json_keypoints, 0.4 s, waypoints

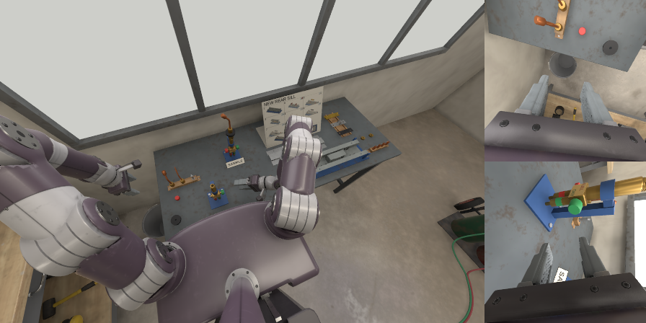R 324 -128 905, 43 78 -46, 22 40 89, 45. L 406 303 1081, 16 -1 -99, -98 -5 -16, 52. Base. Camera 5 -25 1726, 47 -18 -86, -36 -93 0
{"right": {"points": [272.1, -221.5, 959.2, 316.9, -141.1, 875.7, 330.9, -115.1, 933.3]}, "left": {"points": [386.1, 303.8, 1199.8, 370.2, 300.8, 1075.5, 441.6, 304.8, 1087.4]}, "base": [0.0, 0.0, 0.000]}

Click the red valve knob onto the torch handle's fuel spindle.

{"right": {"points": [270.7, -224.9, 1000.6, 320.2, -187.9, 892.8, 332.2, -139.7, 934.2]}, "left": {"points": [377.3, 264.8, 1131.6, 370.6, 288.1, 1008.6, 433.0, 253.2, 1020.0]}, "base": [-0.1, 0.0, 0.000]}
